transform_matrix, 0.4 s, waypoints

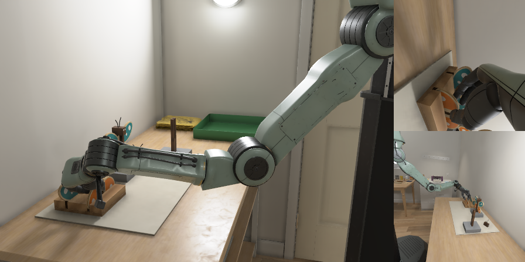R 644 -421 77, -52 -59 -62, 76 -65 -2, 20, tips 19 37 149, 31 76 150, 8 76 150, -13 48 80. Base. Camera 858 577 521, -46 -84 -27, -88 48 0
matrix: 0.386 0.763 -0.519 0.644 0.480 -0.646 -0.593 -0.421 -0.788 -0.020 -0.616 0.077; gripper: 0.020; thumb: 0.019 0.037 0.149; index: 0.031 0.076 0.150; middle: 0.008 0.076 0.150; ring: -0.013 0.048 0.080
base: 0.000 0.000 0.000

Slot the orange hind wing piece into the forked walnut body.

matrix: 0.385 0.764 -0.518 0.639 0.481 -0.645 -0.594 -0.426 -0.788 -0.020 -0.616 0.064; gripper: 0.014; thumb: 0.019 0.041 0.148; index: 0.031 0.074 0.150; middle: 0.008 0.072 0.149; ring: -0.014 0.048 0.080
base: 0.000 0.000 0.001
